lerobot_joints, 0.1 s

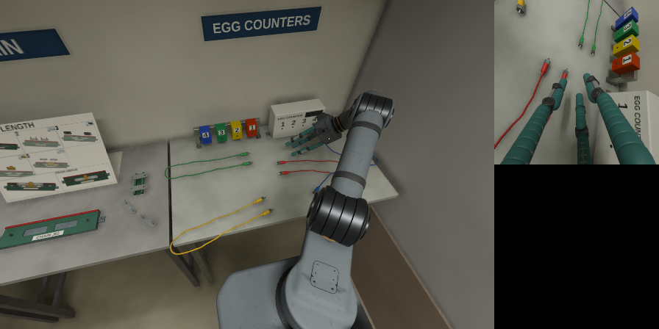R joints 34 5 68 66 21 84 -64, 629 -196 91, 26 66 -71, 31 64 71, 41. Torso joints 831. Base. Camera 14 151 809, 61 -14 -78, -23 -97 0
{"j1.pos": 34.5, "j2.pos": 5.2, "j3.pos": 67.5, "j4.pos": 66.1, "j5.pos": 21.1, "j6.pos": 84.0, "j7.pos": -64.4, "grip.pos": 32, "t1.pos": 830.7, "forward.pos": 0.0, "left.pos": 0.0, "turn_left.pos": 0.0}

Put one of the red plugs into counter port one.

{"j1.pos": 35.3, "j2.pos": 2.3, "j3.pos": 73.2, "j4.pos": 58.8, "j5.pos": 16.7, "j6.pos": 88.2, "j7.pos": -69.0, "grip.pos": 32, "t1.pos": 830.7, "forward.pos": 0.0, "left.pos": 0.0, "turn_left.pos": 0.0}
